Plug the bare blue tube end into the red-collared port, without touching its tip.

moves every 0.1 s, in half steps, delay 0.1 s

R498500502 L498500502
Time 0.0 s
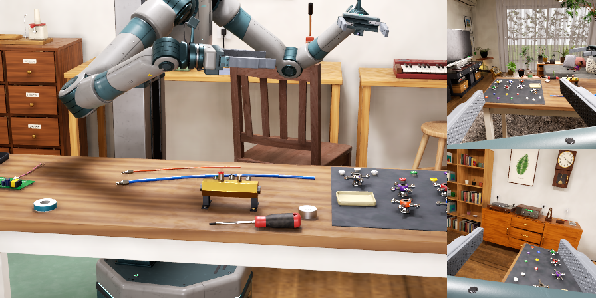C515 R531572734599507513513499401128e400604767 L617569866495507400401486504128e565615975

R500504502496496500500
R504512502490490500500
R510522502480484500500
R514530502472478501500
R516534502468472501500
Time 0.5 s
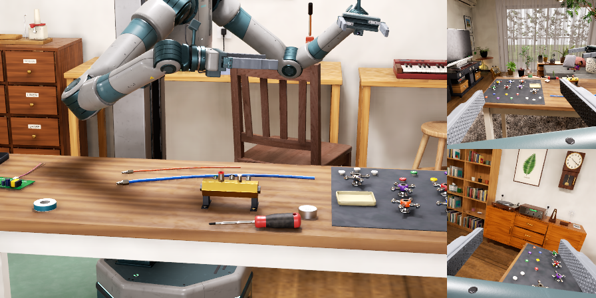C515 R533575733598509520521490403128e404606765 L617569866495507400401486503128e566615975

R516538502466470503500
R514538500466468503500
R514540500464470503500
R514540500466470503500
R514542500464470503500
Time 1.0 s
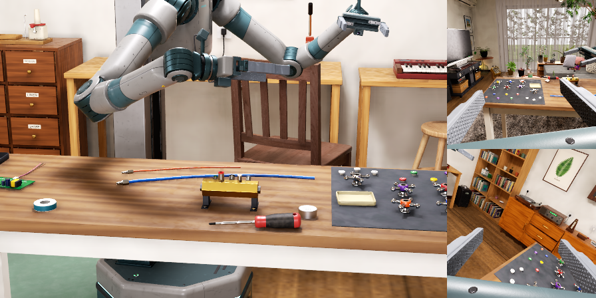C515 R536583733591517538542467415128e414604757 L617569866495507400401486503128e565615975

R514542500466470503500
R514542500464470503500
R514544498466470503500
R514544498464470503500
R514542498464470503500
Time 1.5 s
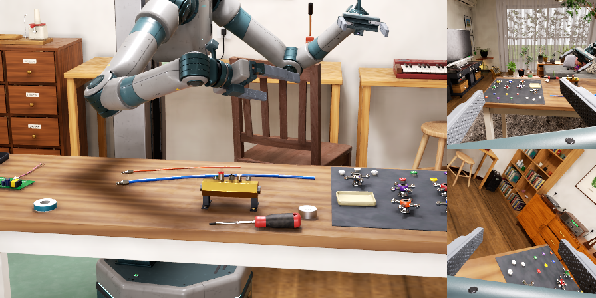C515 R540592732580530552559449438128e423598749 L617569866496507400401486503128e565615975

R512542498464470503488
R512542496466470503500
R510544496466470503482
R510544496464470503500
R510544496464470503490
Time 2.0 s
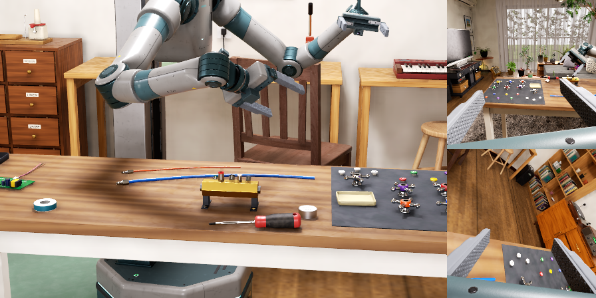C515 R543602731565547559572436472095e431590742 L617569866496507400401486503128e565615975

R510542494464470501500
R510542494464470501489
R510542494464470501500
R510542494464470503490e535448475
R508542492464470503500
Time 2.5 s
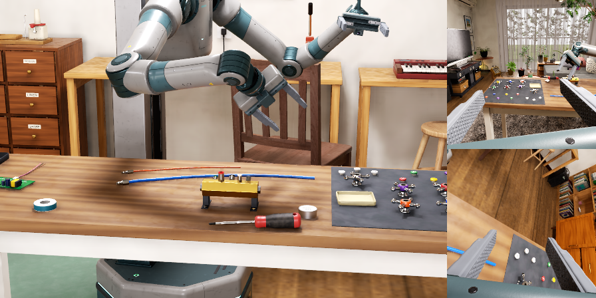C515 R545611729551563558575434506074e439582737 L617569866496507400401486503128e565615975

R506540492464470503489
R506540492466470503500
R506540492466470503489
R506538492464470501500
R506538492464470501490
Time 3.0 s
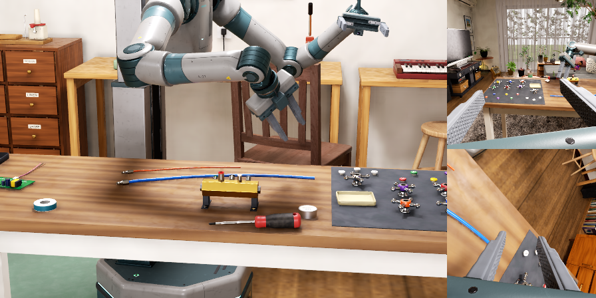C515 R547619727538577552572440536052e447576734 L617569866496507400401486503128e565615975

R506538492464470501500
R506538490464470501489
R506538492464470501500
R506536492464470501500
R506534492466470503500
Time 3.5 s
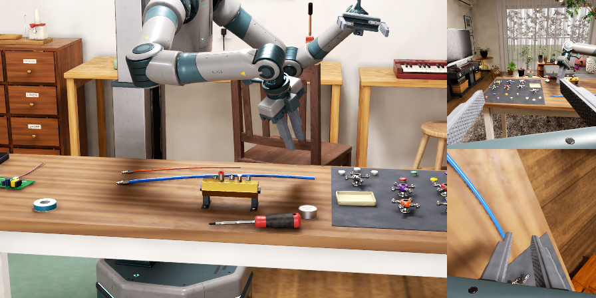C515 R549627725528589537560454565031e452577734 L617569866496507400401486503128e565615975

R504534490466470503500
R504534490464470503500
R504534490464470501500
R504530492464470501500
R504530492466470501500
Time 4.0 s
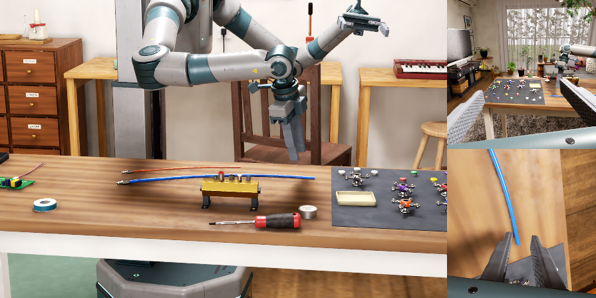C515 R550635722520596519543474586031e455578734 L617569866495507400401486503128e565615975

R504530492466470501500
R504528492466470501500
R502528492468472501500
R500526494474478501500
R500528496484486500500
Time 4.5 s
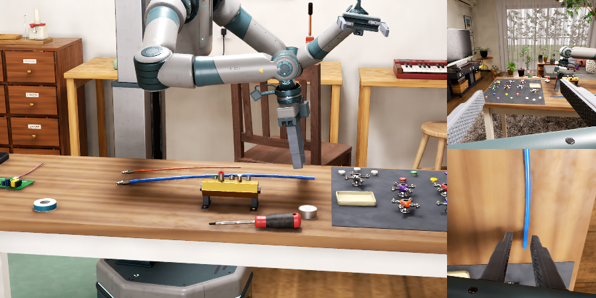C515 R551641720517599499524497597031e455579734 L617569866495507400401486504128e565615975

R500528500
R500524500
hold
R498504502
hold
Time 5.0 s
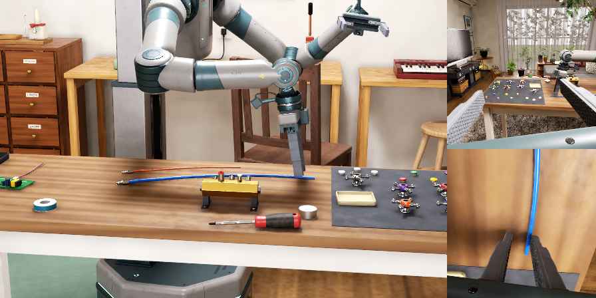C515 R551645720517598497521500598031e455580735 L617569865495507400401486504128e565615975

hold
hold
hold
hold
R498500504
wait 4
R500502506
R502506508498498500500
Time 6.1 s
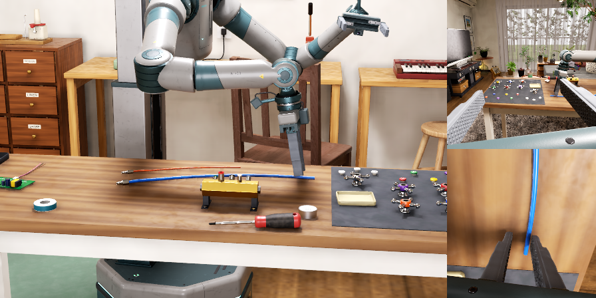C515 R551645720517598497521500598031e455580735 L617569866495507400401486504128e565615975

R502508512498496500500
R504508512
R504508512500496500500
R504510512
R502512510
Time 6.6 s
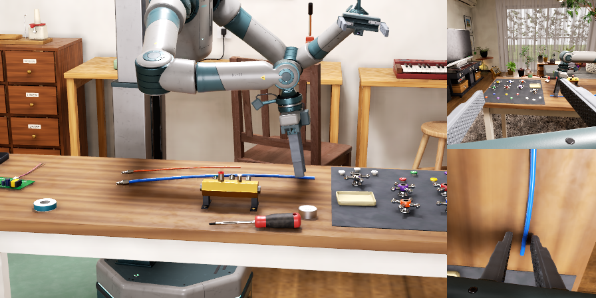C515 R552647722517598496519500598031e456582735 L617569866495507400401486504128e565615975

R500512506
R498514504
R498514502
R498516502
R498514502
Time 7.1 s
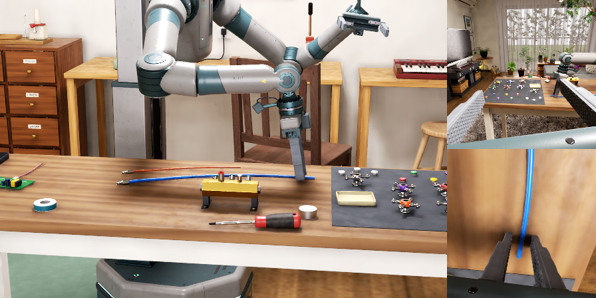C515 R552649723517598497519500598031e456583735 L617569866495507400401486504128e565615975

R498500502
hold
hold
hold
hold
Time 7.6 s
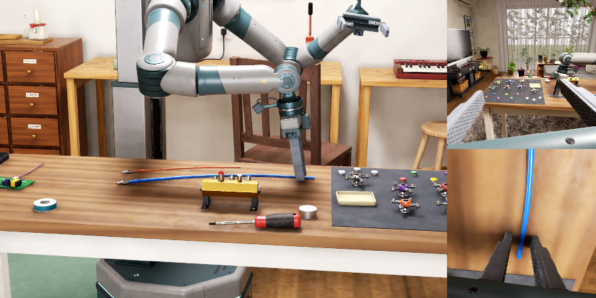C515 R552649723517599497519500598031e456583735 L617569865495507400401486504128e565615975

hold
R498504502
R498506502500498500469
R498508502
hold
hold
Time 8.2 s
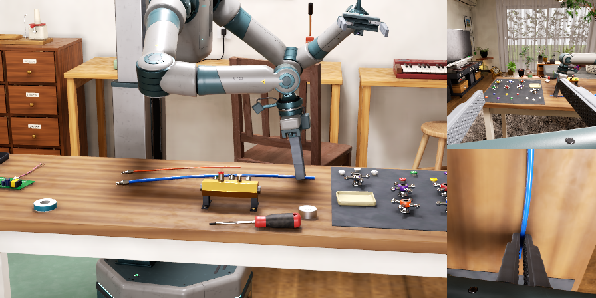C515 R552649723517598497518500598007e456583735 L617569866495507400401486504128e565615975

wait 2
R498486500
R498462496
R496422492496498506500
R492388488496494514500
R490370484495490524500
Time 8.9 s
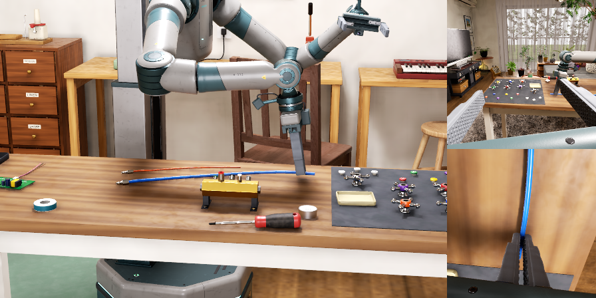C515 R552642722515599496517501598007e458579734 L617569865495507400401486504128e565615975

R488366480495488530500
R487376476493488530500
R485386474493488530500
R485402474493490526500e570452496
R485418476495492524500e552432493
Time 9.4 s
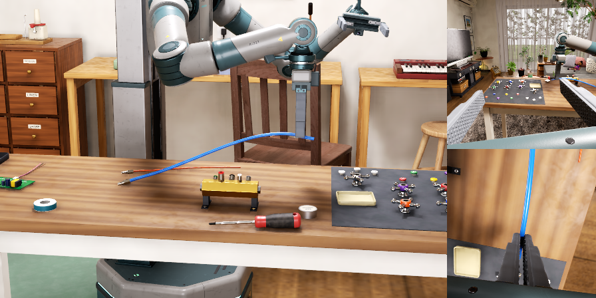C515 R550615717496600492508508599007e473573733 L617569865495507400401486503128e565615975

R486434478494492520500e534416489
R486442480494492518500e526410489
R486446480494492516500e522410492
R486446478494494516500e524416495
R485446476496494516500e526416499 Le506494494
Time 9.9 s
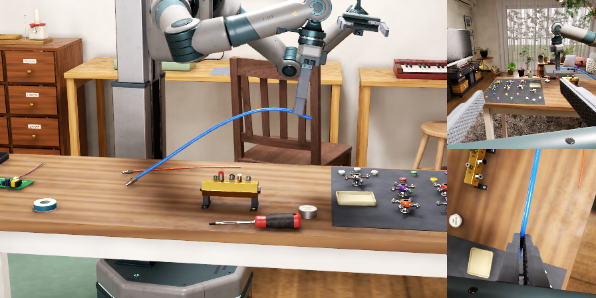C515 R547601712482598488500513599007e477555731 L617569866496507400401486503128e565615975

R485448474496494518500e528418503 Le504494496
R483448474494492518500e530418507 Le504494498
R483446472494492520500e532416511
R479440464493490524500e538412515
R475434457493488528500e544406521
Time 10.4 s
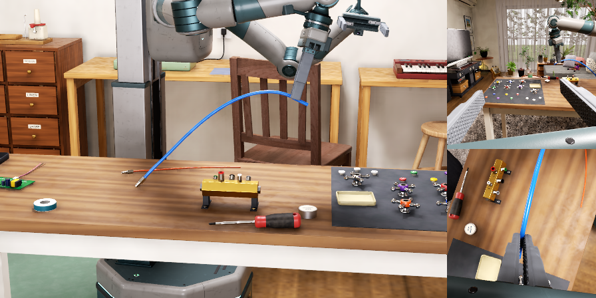C515 R544589705468593483492515599007e482537732 L617569866495507400401486503128e566615976

R471432447491486534500e553408527
R465432439489484538500e559416531
R461436433489484542500e563430535
R460444429487482544500e563448535
R460456429487482544500e563468531
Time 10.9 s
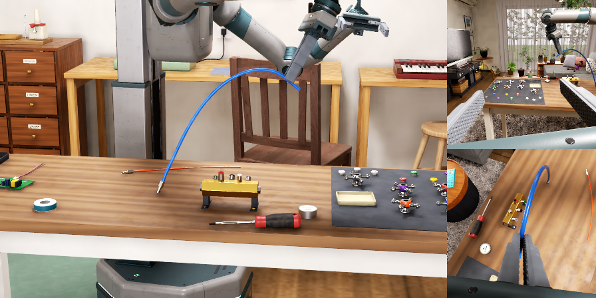C515 R538576693449582474479517596007e492521738 L617569866495507400401486503128e565615976

R462468429487482544500
R463480431489482544500
R463494433489480544500
R465508435489480544500
R465522439487480544500e532546501
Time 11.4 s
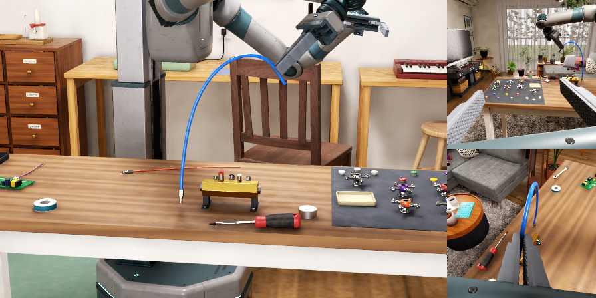C515 R530570677430560461461514591007e501522741 L617569866495507400401486503128e565615976

R469532443487480544500e526566495
R469544447489480544500e524572493
R471556451489482544500e520580498
R473566457489482544500e520582500
R475580463491484536500e516588500
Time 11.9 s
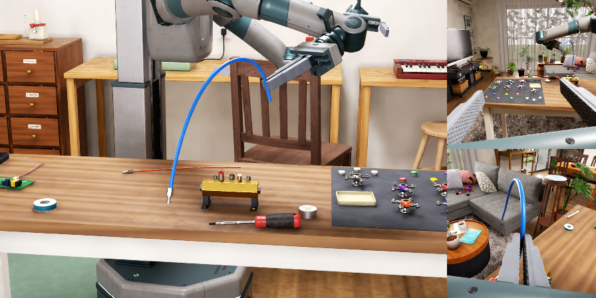C515 R524579665421531447446506584007e505537740 L617569866496507400401486503128e565615976

R473598467493488526500
R471614475
R474626483498496506500
R478620492
R484604498
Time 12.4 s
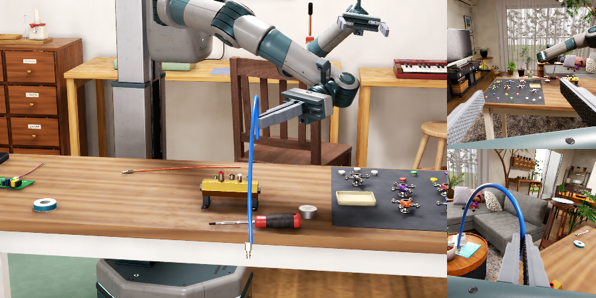C515 R519601658421517441440500580007e508556742 L617569865495507400401486503128e566615976

R490578504
R494554506
R496532506
hold
hold
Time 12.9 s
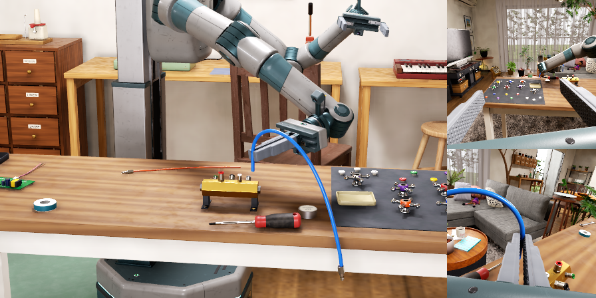C515 R517616658421517441440500580007e510565744 L617569866495507400401486503128e566615976

hold
hold
hold
hold
hold
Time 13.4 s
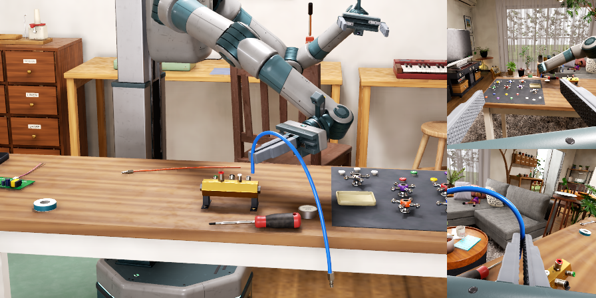C515 R517616658421517441440500580007e510565744 L617569866495507400401486504128e566615976

hold
hold
hold
hold
hold
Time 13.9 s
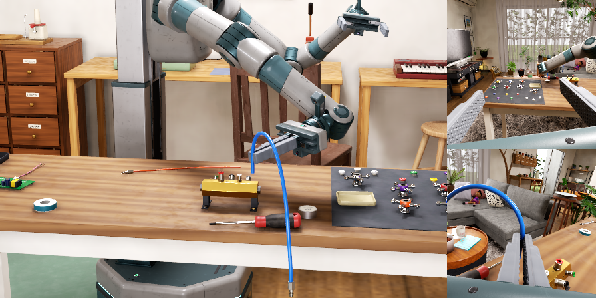C515 R517616658421517441440500580007e510565744 L617569866495507400401486504128e566615976

hold
hold
hold
hold
hold
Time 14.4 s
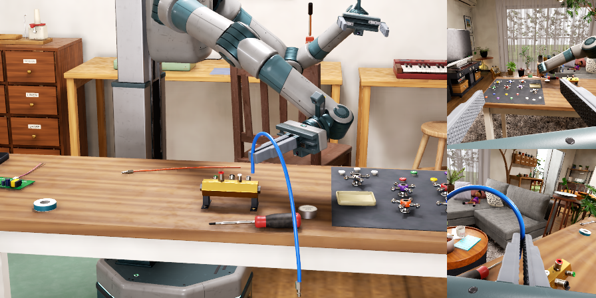C515 R517616658421517441440500580007e510565744 L617569866495507400401486504128e566615976

hold
hold
hold
hold
hold
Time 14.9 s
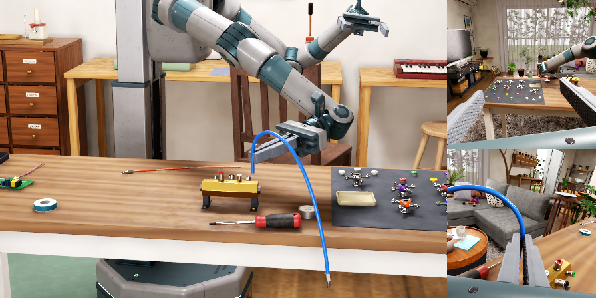C515 R517616658421517441440500580007e510565744 L617569866495507400401486504128e566615976

hold
hold
hold
hold
hold
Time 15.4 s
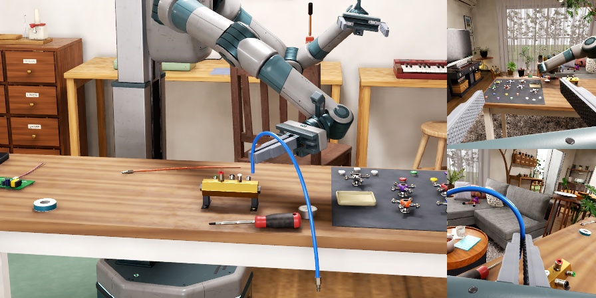C515 R517616658421517441440500580007e510565744 L617569866495507400401486504128e566615976

hold
hold
hold
hold
hold
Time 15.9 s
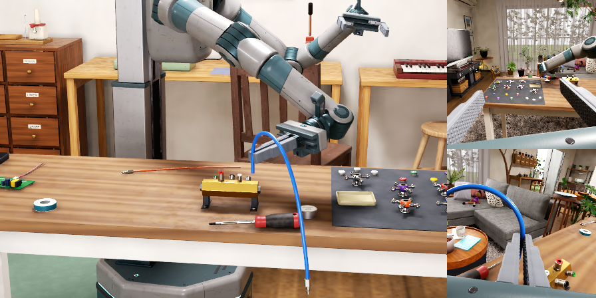C515 R517616658421517441440500580007e510565744 L617569866495507400401486504128e566615976

hold
hold
hold
hold
hold
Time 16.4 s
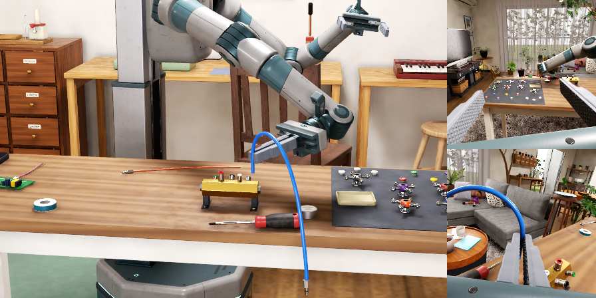C515 R517616658421517441440500580007e510565744 L617569866495507400401486504128e566615976

hold
hold
hold
hold
hold
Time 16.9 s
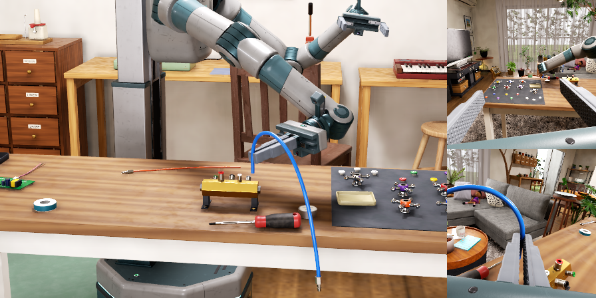C515 R517616658421517441440500580007e510565744 L617569866495507400401486504128e566615976

hold
hold
hold
hold
hold
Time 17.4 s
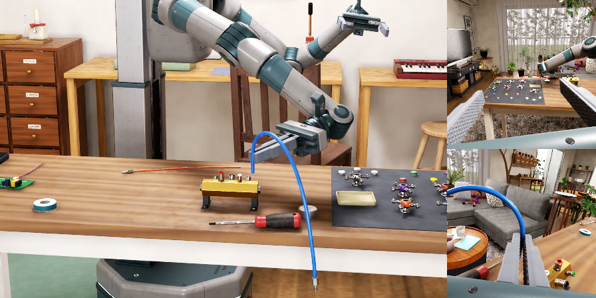C515 R517616658421517441440500580007e510565744 L617569866495507400401486504128e566615976

hold
hold
hold
hold
hold
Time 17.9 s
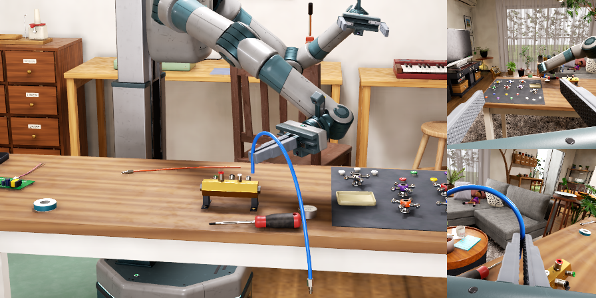C515 R517616658421517441440500580007e510565744 L617569866495507400401486504128e566615976

hold
hold
hold
hold
hold
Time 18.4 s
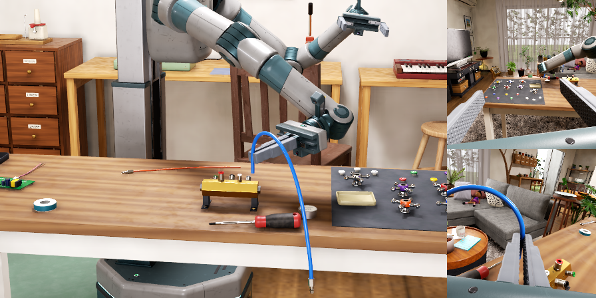C515 R517616658421517441440500580007e510565744 L617569866495507400401486504128e566615976

hold
hold
hold
hold
hold
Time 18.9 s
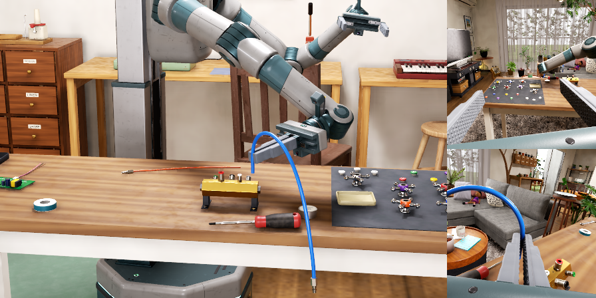C515 R517616658421517441440500580007e510565744 L617569866495507400401486504128e566615976

hold
hold
hold
hold
hold
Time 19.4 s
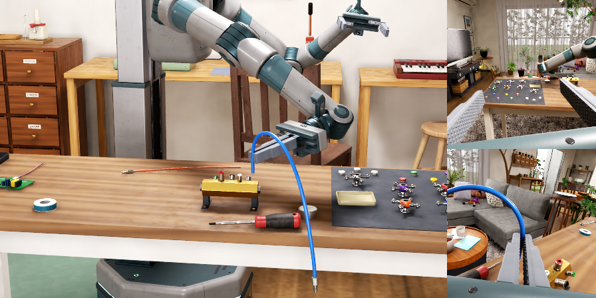C515 R517616658421517441440500580007e510565744 L617569866495507400401486504128e566615976

hold
hold
hold
hold
hold
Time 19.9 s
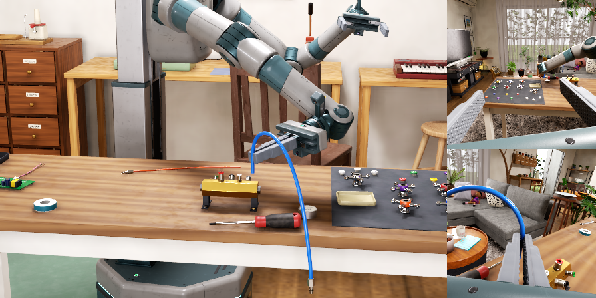C515 R517616658421517441440500580007e510565744 L617569866495507400401486504128e566615976

hold
hold
hold
hold
hold
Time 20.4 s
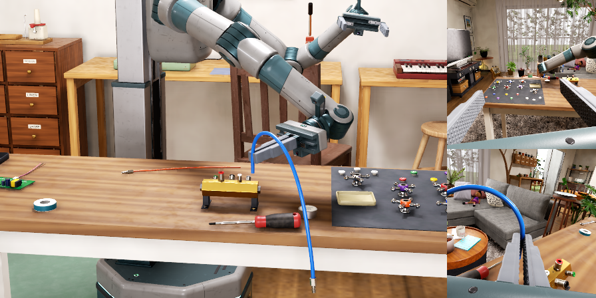C515 R517616658421517441440500580007e510565744 L617569866495507400401486504128e566615976

hold
hold
R474498521
R449498539e437452461
R427500554e415444452
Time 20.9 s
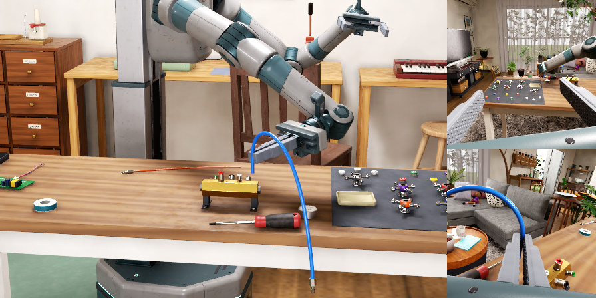C515 R514616661422517440439500580007e505561741 L617569866495507400401486504128e566615976

R419500558498502500500e417456460
R429502554e433468471
R445504543e450480481
R463504531e470490489
R474504521e480500492
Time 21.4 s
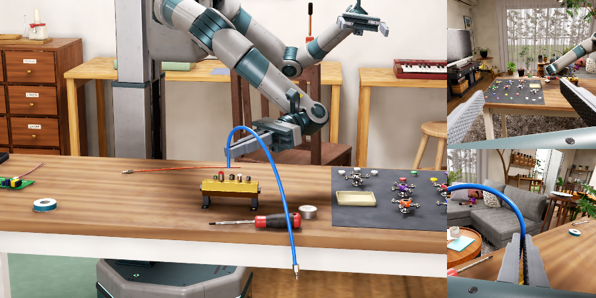C515 R501616670422516440440501580007e490554734 L617569866495507400401486503128e565615976

R484504512e492502496
hold
R496500504498500502500
hold
hold
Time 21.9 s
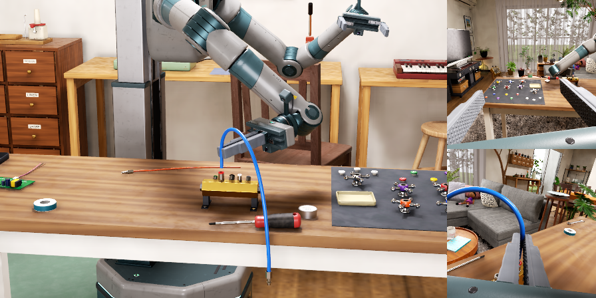C515 R499617672421516441440500580007e489555734 L617569865495507400401486504128e565615976

hold
hold
hold
hold
hold
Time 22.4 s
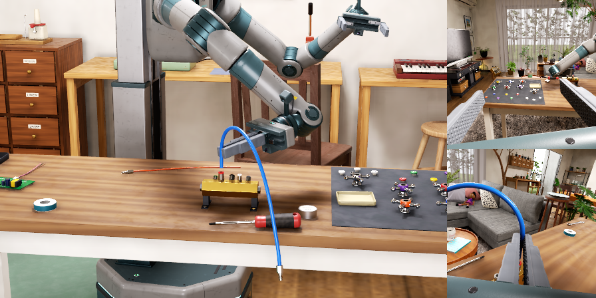C515 R499617672421515441440500580007e489555734 L617569865495507400401486504128e565615976

hold
hold
hold
hold
hold
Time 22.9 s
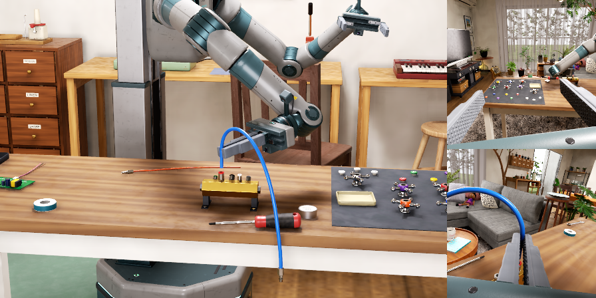C515 R499617672421515441440500580007e489555734 L617569866495507400401486504128e565615976

hold
hold
hold
hold
hold
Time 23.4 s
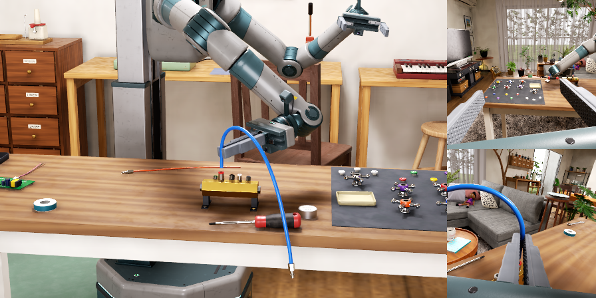C515 R499617672421515441440500580007e489555734 L617569866495507400401486504128e565615976

hold
hold
hold
hold
hold
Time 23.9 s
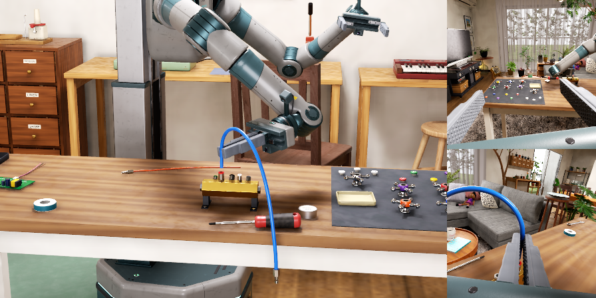C515 R499617672421515441440500580007e489555734 L617569866495507400401486504128e565615976

hold
hold
hold
hold
hold
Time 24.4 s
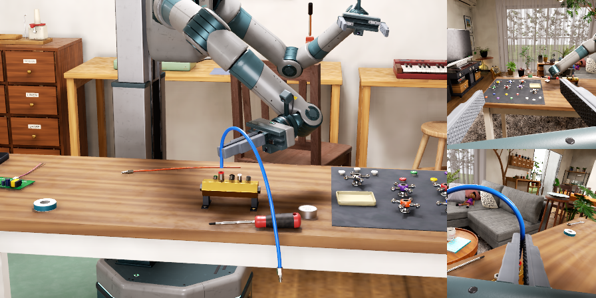C515 R499617672421515441440500580007e489555734 L617569866495507400401486504128e565615976

hold
hold
hold
hold
hold
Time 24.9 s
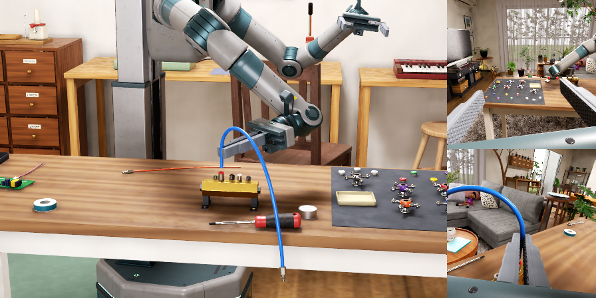C515 R499617672421515441440500580007e489555734 L617569866495507400401486504128e565615976

hold
hold
hold
hold
hold
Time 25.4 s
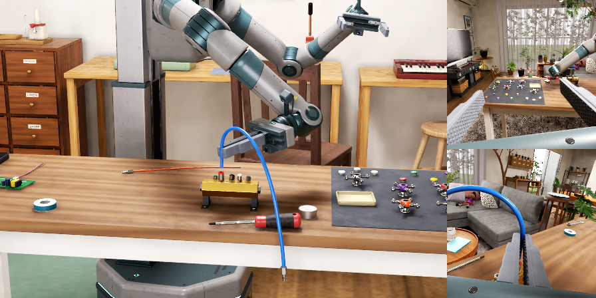C515 R499617672421515441440500580007e489555734 L617569866495507400401486504128e565615976

hold
hold
hold
hold
hold
